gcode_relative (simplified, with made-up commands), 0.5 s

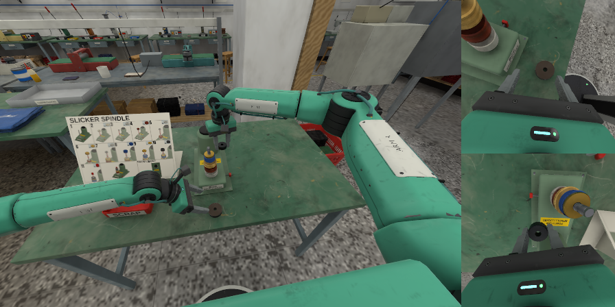R 660 -58 166, 0 -1 -100, -22 98 -1, 39. L 465 44 74, 14 -64 -75, -98 -20 -1, 77. Base. Head -9 43. Camera 138 -12 608, 72 -11 -68, -15 -99 0

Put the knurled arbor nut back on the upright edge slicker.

T1 G91 G1 X-20.8 Y61.2 Z57.8 A-0.2 B-0.2 C5.2 S29.1
T2 G91 G1 X-13.1 Y-6.5 Z-8.2 A0.8 B0.4 C-1.9 S76.7
